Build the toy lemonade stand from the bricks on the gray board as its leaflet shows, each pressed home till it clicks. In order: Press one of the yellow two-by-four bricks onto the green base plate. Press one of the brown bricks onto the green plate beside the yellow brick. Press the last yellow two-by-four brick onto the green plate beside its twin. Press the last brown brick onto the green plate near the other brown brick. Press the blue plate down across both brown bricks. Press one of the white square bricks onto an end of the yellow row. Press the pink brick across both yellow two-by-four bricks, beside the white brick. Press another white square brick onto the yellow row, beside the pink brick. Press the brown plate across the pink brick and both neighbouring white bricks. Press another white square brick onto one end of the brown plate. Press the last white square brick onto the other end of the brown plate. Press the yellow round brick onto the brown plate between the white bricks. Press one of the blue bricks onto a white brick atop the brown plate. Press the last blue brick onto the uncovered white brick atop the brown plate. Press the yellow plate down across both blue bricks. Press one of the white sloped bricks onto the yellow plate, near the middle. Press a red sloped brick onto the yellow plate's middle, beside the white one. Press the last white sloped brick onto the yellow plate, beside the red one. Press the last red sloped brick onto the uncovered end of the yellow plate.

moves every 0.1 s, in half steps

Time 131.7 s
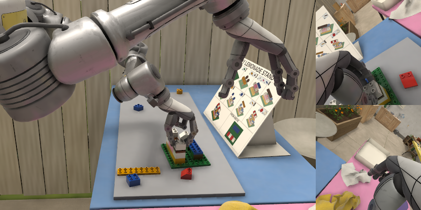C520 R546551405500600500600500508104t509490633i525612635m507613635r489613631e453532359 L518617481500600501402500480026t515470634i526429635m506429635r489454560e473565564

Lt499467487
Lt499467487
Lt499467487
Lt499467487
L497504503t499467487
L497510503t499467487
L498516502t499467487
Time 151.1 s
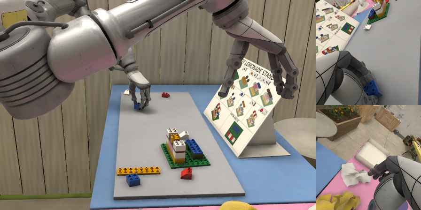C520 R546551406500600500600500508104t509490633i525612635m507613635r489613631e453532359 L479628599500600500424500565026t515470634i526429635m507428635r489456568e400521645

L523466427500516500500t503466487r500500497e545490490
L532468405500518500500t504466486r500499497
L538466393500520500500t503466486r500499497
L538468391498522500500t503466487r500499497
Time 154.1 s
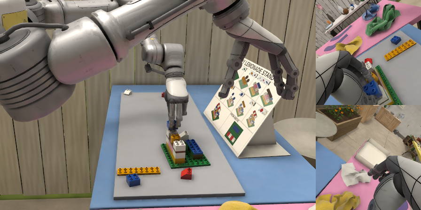C520 R546551405500600500600500509104t509490633i525612635m507613635r489613631e453532359 L513610505500600500480500598026t515470634i526429635m507429635r489454560e467523598

L497502503t503466487
L498504502t503466487
L498506502t503466487
L496506501t503466487
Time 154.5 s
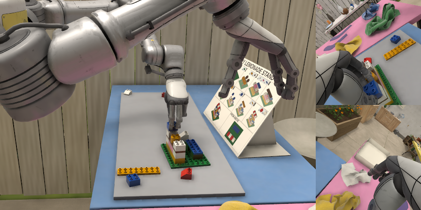C520 R546551405500600500600500509104t509490633i525612635m507613635r489613631e453532359 L513611505500600500480500598026t515470634i526429635m507429635r489454560e467524598

L496506501t503466487
L498504500498500500500t503466487
Lt503466487
Lt503466487
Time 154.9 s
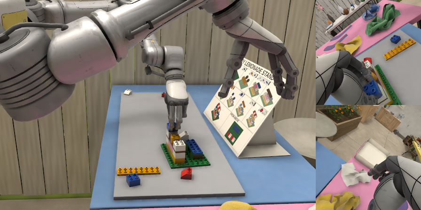C520 R546551405500600500600500509104t509490633i525612635m507613635r489613631e453532359 L513612505500600499480501598026t515470634i526429635m507429635r489454560e467525598

Lt503466487
Lt503466487
L497506503t503466487
L497512503t503466487
L497516503t502466487
L496520501t502466486e506508490
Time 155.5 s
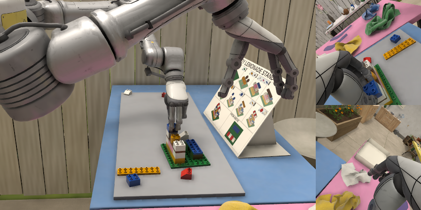C520 R546551405500600500600500508104t509490633i525612635m507613635r489613631e453532359 L513613505500600499480501598025t515471634i526429635m507429635r489454560e467526598

L496518501t502466486e506506490
L497516503t502466487e505508493
L497512503t501482495i499509498m500508497e503510495
L497506503t500500501i500500501m500500501e502508498
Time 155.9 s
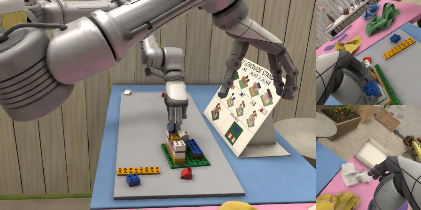C520 R546551405500600500600500508104t509490633i525612635m507613635r489613631e454532359 L513613505500600499480501598026t515471634i526429635m507429635r489454560e467525597

L497502503t500501500i500499500m500499500e502504498
L497498503e502502498
L497494503t500500499i500499499m500499499e502506500
Li500499500m500499500
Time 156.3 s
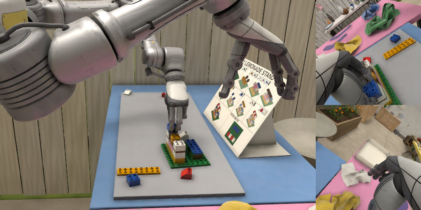C520 R546551405500600500600500508104t509490633i525612635m507613635r489613631e453532359 L513613505499600499480500598031t515474634i526427635m507427635r489454560e467525597

Lt499504500i500495500m500495500r500500501
Lt499507500i500493500m500493500r500502505
Lt499505500i500495500r500503507
Lt500502500m500498500r500502507
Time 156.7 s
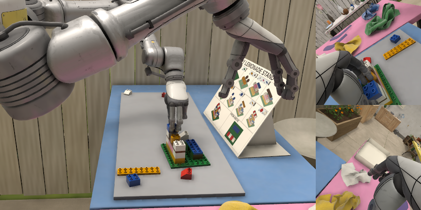C520 R546551405500600500600500508104t509490633i525612635m507613635r489613631e453532359 L513613505499600499480501598043t514479634i526421635m507420635r489457566e467525597

L496488501r500500505
L496470499r500500504
L486464481500496500500
L469470452500494500500
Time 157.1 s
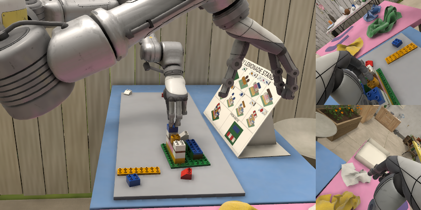C520 R546551406500600500600500509104t509490633i525612635m507613635r489613631e453532359 L511607502500600499478501598042t514479634i526421635m507421635r489457571e467522597

L454486422502492500500t500499500
L444506404500490500500
L439522399500490500500
L441530398498490498500
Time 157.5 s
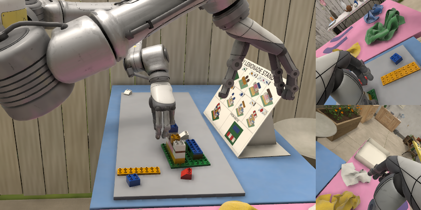C520 R546551405500600500600500508104t509490633i525612635m507613635r489613631e453532359 L501609483499600501472499596042t514478634i526421635m507421635r489457571e472527587

L441536398498490498500
L439540399498490498500
L444540404500490498500e513584419
L451538417500492498500e508568423
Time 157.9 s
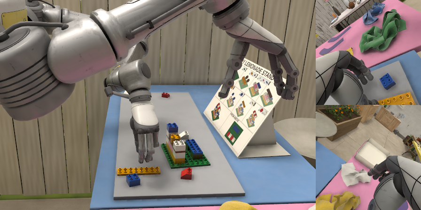C520 R546551405500600500600500509104t509490633i525612635m507613635r489613631e453532359 L489617461500600501465499594042t514478634i526421635m507421635r489457571e476546571

L462534439498494500500e502554442
L476528466498496500500
L489518486
hold
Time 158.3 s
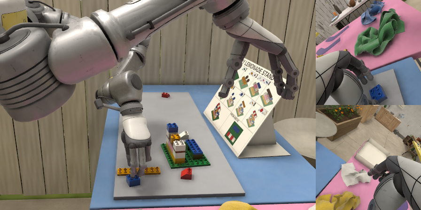C520 R546551405500600500600500509104t509490633i525612635m507613635r489613631e454532359 L483623452499600500462500592041t514478634i526421635m507421635r489457571e476554563

L496500501500500498500
hold
hold
L498514502
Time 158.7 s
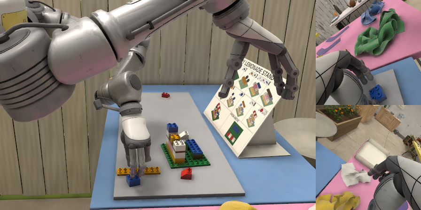C520 R546551405500600500600500509104t509490633i525612635m507613635r489613631e454532359 L483624452500600500462500592041t514478634i526421635m507421635r489457571e476555562

L498528502
L498530500
L498522500i500501500m500501500
L497514503t501496500i500505500m500504500
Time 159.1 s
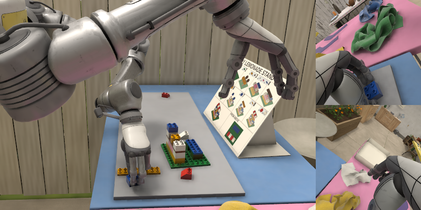C520 R546551405500600500600500508104t509490633i525612635m507613635r489613631e454532359 L483630452500600500462500592041t514478634i526421635m507421635r489457571e475560562

L498506502t501492500i500508500m500508500
L498502502t502490500i500510500m500510500
Lt501491500i500505500m500506500
Lt500497499i499502499m500501499
Lt501483495i498509497m499507497r500499498
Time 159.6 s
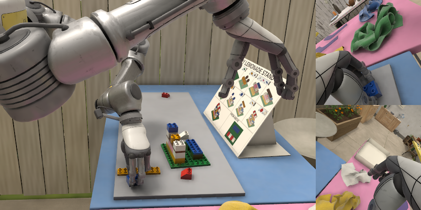C520 R546551405500600500600500508104t509490633i525612635m507613635r489613631e454532359 L483630452500600500462500592028t515472634i526428636m507427635r489457571e475561562

L498496502t503471489i497515495m499514494r500500497
L503480505t503468488i498517495m499516494r500500497
L511464512t503468488i498519494m499517493r500500497
L529450528500504500500t503468488r500500497
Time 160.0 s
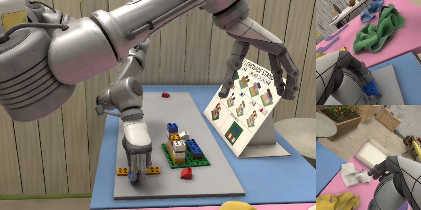C520 R546551405500600500600500509104t509490633i525612635m507613635r489613631e454532359 L484628452500600500462500592026t515470633i526428635m507428635r489456568e475558563

L547440545500510500500t503468487r500500497
L565438562500512500500t503467487r500500497e509398541
L577438571500514500500t503467487r500499497
L582440576500514500500t503468487r500499497
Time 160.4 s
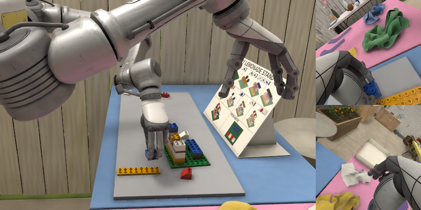C520 R546551405500600500600500509104t509490633i525612635m507613635r489613631e453532359 L498614465501600500470500595026t515470634i526429635m507429635r489456564e477537573

L582446576500514502500t503468487
L577464569500512502500t503468487r500499498
L564486558500510500500t503468488
L537510537t502468488r500499499
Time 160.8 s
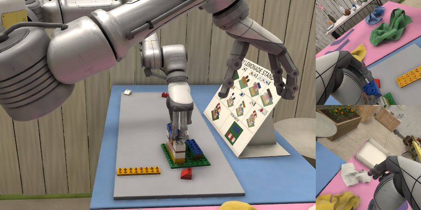C520 R546551405500600500600500508104t509490633i525612635m507613635r489613631e453532359 L514607478500600499478501598026t515470633i526429635m507429635r489455561e475522578

L512522516502502500500t502468488r499499499
L499516504t502467488
L496504501t502467488
Lt502468488
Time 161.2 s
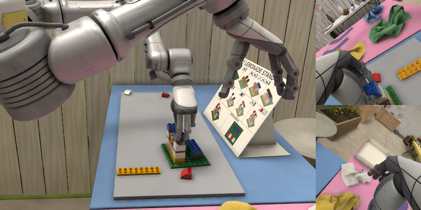C520 R546551405500600500600500509104t509490633i525612635m507613635r489613631e453532359 L517610481500600500480500598026t515471634i526429635m507429635r488454560e476524578

Lt502467488
Lt502467488
L496502501t502467488
L496504501t502467488
L496506501t502467488i497517495
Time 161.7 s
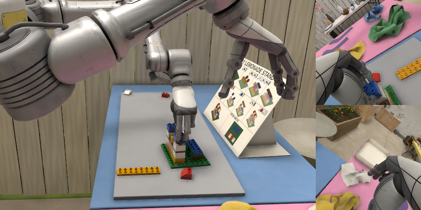C520 R546551405500600500600500509104t509490633i525612635m507613635r489613631e453532359 L517611481500600500480500598026t515471634i526429635m507429635r488454560e476524578

L498506500498500500500t502467488
L498506502t502467487
L497506503t502467487i498518494
L497504503t501468488m500516494
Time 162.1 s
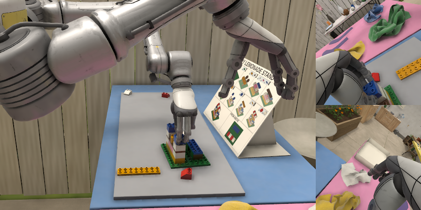C520 R546551405500600500600500508104t509490633i525612635m507613635r489613631e453532359 L517612481500600499480501598026t515470634i525429635m506429635r488454560e476526578

Lt501468488
Lt501468488
Lt501468487
L497504503t501468487
L497510503t501468487
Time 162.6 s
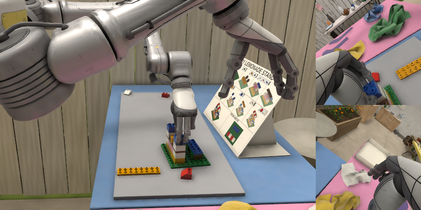C520 R546551405500600500600500509104t509490633i525612635m507613635r489613631e453532359 L517612481500600499480501598026t515470633i526429635m507429635r488454560e476526578

L497516503t501468488
L497520503t501468488
L497518503t501468488
L497518503t501467488m499515494
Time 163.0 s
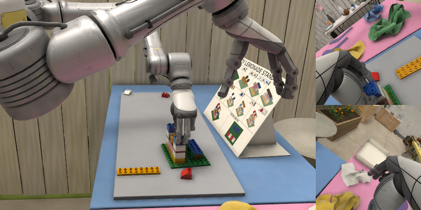C520 R546551405500600500600500509104t509490633i525612635m507613635r489613631e453532359 L517613481500600499480501598025t515471633i526429635m507429635r488454560e476527577

L497516503t500475492i498513496m499511496
L497510503t500491498i500504499m500504499
L497506503t500501500i500499500m500500501
L497502503m500499500
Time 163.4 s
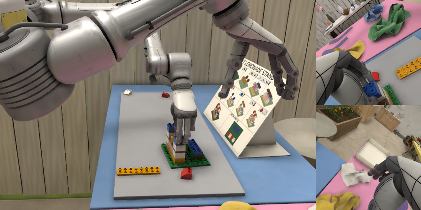C520 R546552405500600500600500508104t509490633i525612635m507613635r489613631e453532359 L517614481500600499480501598029t515473634i526428635m507428635r488454560e476527577

L497494503i500499500m500499500
L497480503t500500499i500499500
L497468503t500502500i500497500m500497500e500480498
L497468503t499506500i500493500m500493500r500501503
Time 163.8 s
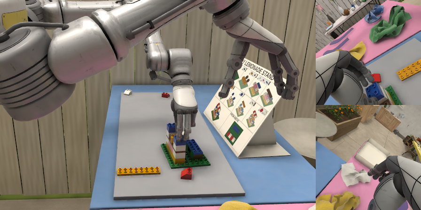C520 R546551405500600500600500509104t509490633i525612635m507613635r489613631e453532359 L517609481500600499480501598033t515474633i526425635m507426635r488454560e476524578

L494474501t499505501i500494500r500501506
L496486501
Lr501501506
Lm499500500r501501505
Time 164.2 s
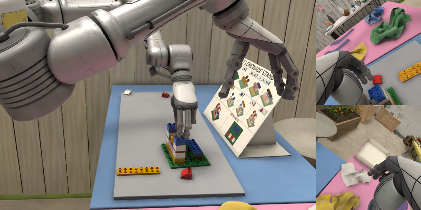C520 R546551405500600500600500508104t509490633i525612635m507613635r489613631e453532359 L517607481500600499480500598042t514479634i526420635m507420635r489455568e475522578

Lr501501504
hold
Lt499503501i499495501m500505498r500501501
Lt498513502i497484502m499518487
Lt496523501i495474501m499531465
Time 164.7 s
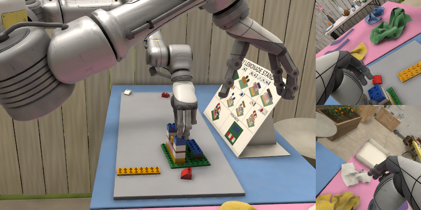C520 R546551405500600500600500509104t509490633i525612635m507613635r489613631e453532359 L517607481500600499480500598047t513483635i525414637m506428631r490457571e475522578

Lt496526498i494476498m500525455
Lt497518497i493485497m501512463
Lm501503484
Lm501501494
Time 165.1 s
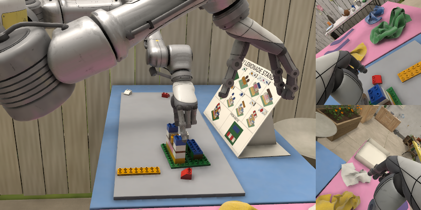C520 R546551405500600500600500508104t509490633i525612635m507613635r489613631e453532359 L517607481500600499480500598072t509509633i517389635m506453584r489457571e475522578

Lm500500497
L494498501t500498500i500505501
L480502494t501495501i500509501
L464510485498502500500t501492501i500511501
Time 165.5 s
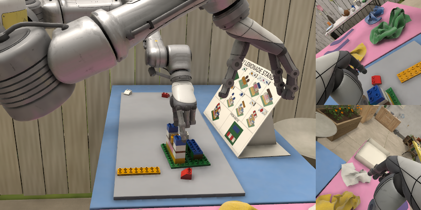C520 R546551405500600500600500508104t509490633i525612635m507613635r489613631e453532359 L515607481500600499480501598068t509507634i516394635m506453581r489457571e475522578

L441520476498504498500t501490500i500510500
L423528468496506499500t502490500i500510498
L407538461496508499500t502491499i500510494
L398544457494508499500t502491496i500510491
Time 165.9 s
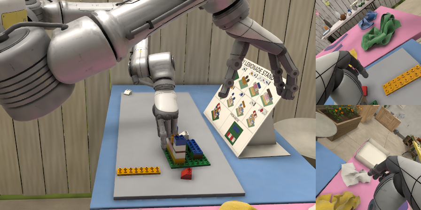C520 R546551405500600500600500509104t509490633i525612635m507613635r489613631e453532359 L503612475500600498484502599050t511496634i516407634m506453581r489457571e476529578

L407546461494508499500t502490492i500509490
L426548469496506499500t502490490i500504495
L455542481496504499500t502493494i500499500
L480532494t500495501i501506499m500500498r500500499
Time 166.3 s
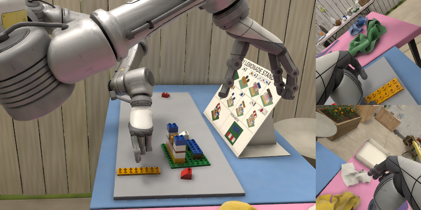C520 R546551405500600500600500509104t509490633i525612635m507613635r489613631e453532359 L485624466501600494489506599032t514482624i516416625m506453581r489457571e474547578

L494516499t499503502i500502499m500500499r500500501
Lt500500497i500503498r500500501
L498498502t501498496m500500501
Lt501496497i500501500
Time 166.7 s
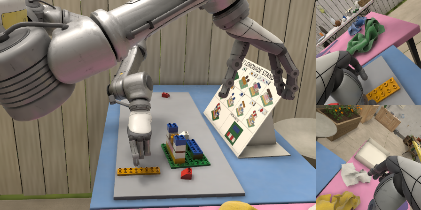C520 R546551405500600500600500509104t509490633i525612635m507613635r489613631e453532359 L484626466501600494489506599028t514481623i517420623m506453580r489457572e474550578

Lt500498501i501503500
Lt500491499i501511497m500500497r500500497
Lt500499499i500499500m501500500r499500500
Lt500498499i500501500m501500500r500500499
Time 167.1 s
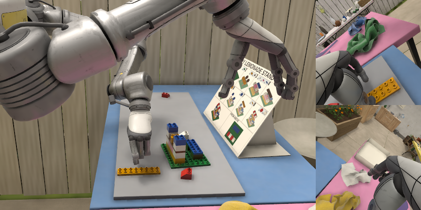C520 R546551405500600500600500508104t509490633i525612635m507613635r489613631e453532359 L484626466501600494489506599021t515476622i517424623m507453579r489457570e474550578

Lt499503500i499494502m500500502r500500501
hold
Lr500500501
Li500499500
L496502501
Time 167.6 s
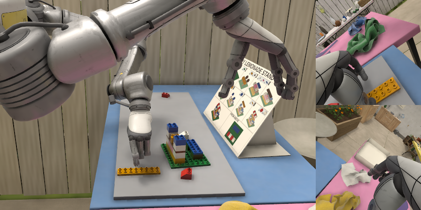C520 R546551405500600500600500509104t509490633i525612635m507613635r489613631e453532359 L484626466501600494489506599025t515478622i517421624m507453580r489457571e474550578

L497520503
L498536502
L498536500
L496528501t500498500i500502500
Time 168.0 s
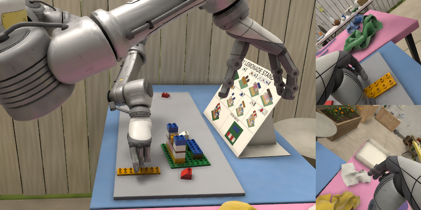C520 R546551405500600500600500508104t509490633i525612635m507613635r489613631e453532359 L484632466501600494489506599025t515478622i517420624m507453580r489457571e473555577

L496516501t500497499i500503499m500500499
L498508502t500499500i500501500m500499500
L498502502t500499500
hold
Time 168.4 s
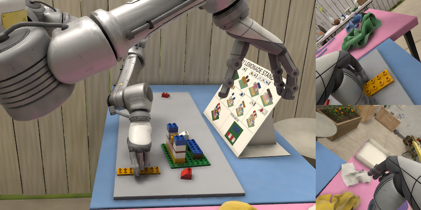C520 R546551405500600500600500509104t509490633i525612635m507613635r489613631e453532359 L484635466501600494489506599023t515476622i517422624m507452580r489457571e472557577

Li500502500
Lt501496500i501505500m500501500
Lt501492500i501509500
Lt501490500i501510500
Lt501496500i501505500
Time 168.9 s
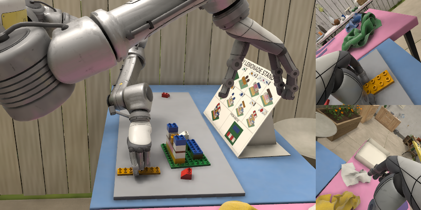C520 R546551405500600500600500508104t509490633i525612635m507613635r489613631e453532359 L484635466501600494489506599013t516471622i518429624m507453580r489457571e472557577

Lt500499500i500502499
Lt500496498i501504497m500500498r500499498
Lm500500496r500500497
Lt500494498i501506498r500500497
Lt500494499m500500497r500500497
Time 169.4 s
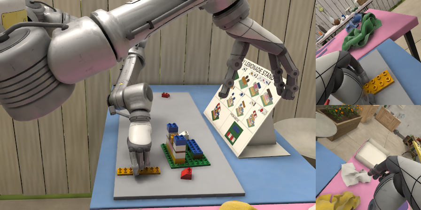C520 R546551405500600500600500508104t509490633i525612635m507613635r489613631e453532359 L484635466501600494489506599013t516470622i518429623m507453577r489457568e472557577

Lt500495499m500500497r500500497
Lt501494499m500500497r500499497
hold
Lm500499498r500499498
L498492500
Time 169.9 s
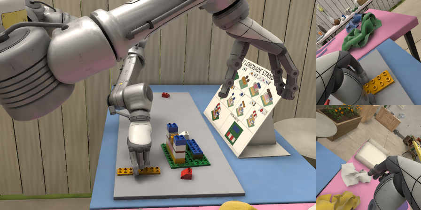C520 R546551405500600500600500509104t509490633i525612635m507613635r489613631e453532359 L484635466501600494489507599013t516470622i518429623m507453573r489455565e472557577

L498482500
L498466502
L498454502500498500500
L501442504500494502500t500493498i501507498m500500498r500499499
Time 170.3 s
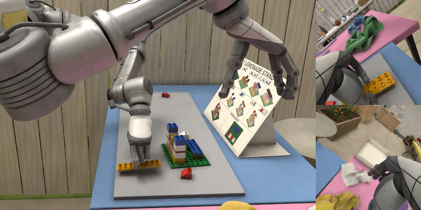C520 R546551405500600500600500509104t509490633i525612635m507613635r489613631e453532359 L484630466501600494489507599013t516470622i518429624m507452572r489455564e473553578

L504434507500488502500t500492498i501508497r500499498e506456509
L513432513500478502500t500492498i501509497m500499497r500499498e500468518
L521436520498466502500e493486526
L523448522498460502500e491502524
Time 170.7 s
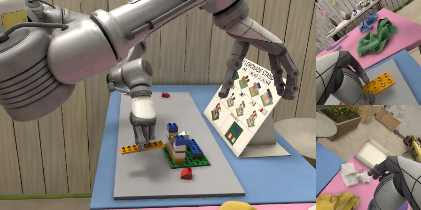C520 R546551405500600500600500509104t509490633i525612635m507613635r489613631e453532359 L488614469500600493472506596014t516470622i518430624m507451569r489454562e473546583

L523462522498460502500t501491498m500500499r500499499
L524472523499460504500
L524478523499460504500
L524480523498460502500
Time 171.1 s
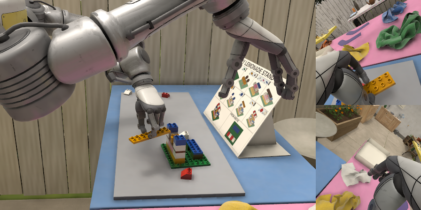C520 R546551405500600500600500509104t509490633i525612635m507613635r489613631e453532359 L493608474499600492444506582014t516470623i518430624m507451568r489453561e471549587

L524484523498460500500
L524486523498460500500
L523488522498460502500
L523490522498460502500e499512496
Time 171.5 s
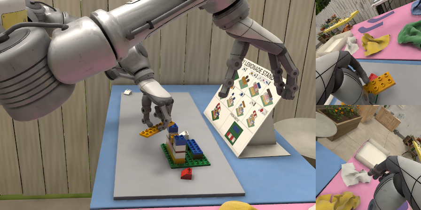C520 R546551405500600500600500509104t509490633i525612635m507613635r489613631e453532359 L499604478500600490421506561014t516470623i518430624m507451568r489453561e469554588

L523492522498458500500e501510494
L523492522498458500500
L524494523498460500500
L524498523498460500500
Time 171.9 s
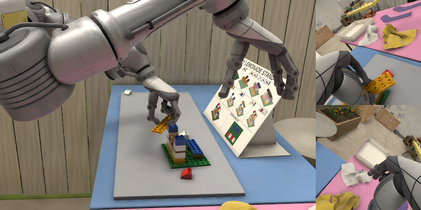C520 R546551405500600500600500508104t509490633i525612635m507613635r489613631e453532359 L504603482502599488407506537014t516470623i518430624m507451568r489453561e469556587

L523498522498460500500
L523498522498460498500
L521502522498462498500t500491497r500500499e502512483
L518504518498466500500e504508483
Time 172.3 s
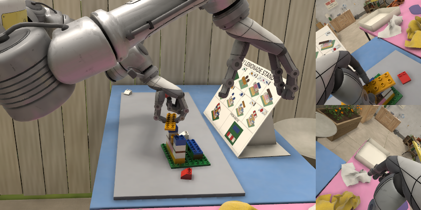C520 R546551405500600500600500508104t509490633i525612635m507613635r489613631e453532359 L511603488506599486400506504014t516470623i518430624m507451568r489453561e469559584

L516506517498470500500
L514508515500474498500
L511510512500478498500
L506516507500486498500
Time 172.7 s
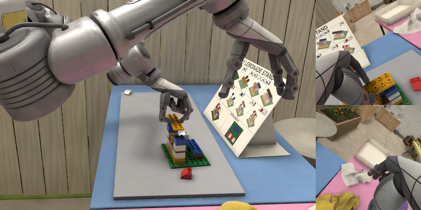C520 R546551405500600500600500508104t509490633i525612635m507613635r489613631e453532359 L514605491508599486402506483014t516470622i518430624m507451568r489453560e470562582

L501518504500494500500
L498510502500498500500
L498502502
hold
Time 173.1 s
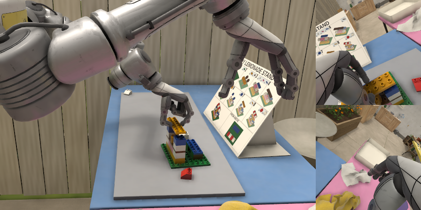C520 R546551405500600500600500509104t509490633i525612635m507613635r489613631e453532359 L515608491509599487402506480014t516470622i518430624m507451568r489453560e469564581

hold
L500508500504498499500
L500514500506498501500t500491497
L498514500t500491497
